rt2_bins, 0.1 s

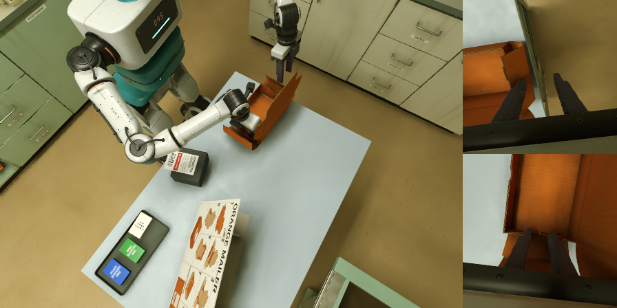R 509 -76 67, 5 23 -97, 99 -14 2, 34. L 546 193 105, 16 -2 -99, 15 99 0, 54. Base. Camera 681 -493 955, -18 31 -93, 88 47 -1

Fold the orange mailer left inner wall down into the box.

0 128 128 128 128 128 128 185 126 116 125 128 128 128 146 128 128 128
